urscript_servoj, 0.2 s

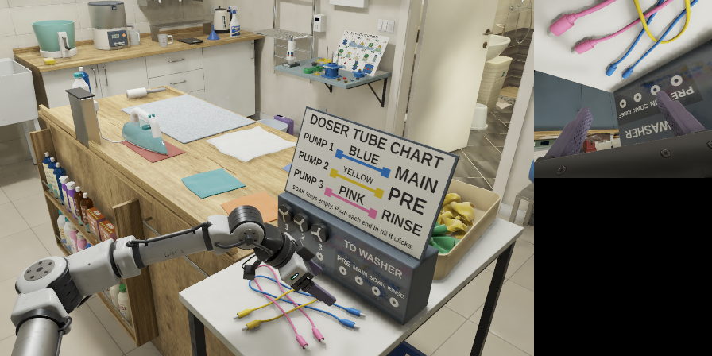R joints -92 89 79 103 -90 -57 -2, 771 303 112, 69 -11 -71, 16 99 0, 86. Torso joints 598. Camera 411 -353 736, 30 84 -45, 94 -34 0
servoj([-1.6010, 1.5594, 1.3754, 1.7916, -1.5755, -0.9898, -0.0340])
rq_move(56)
set_torso([0.598])

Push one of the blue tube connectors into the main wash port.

servoj([-1.4089, 1.5417, 1.3693, 1.4885, -1.7553, -1.1567, 0.3798])
rq_move(149)
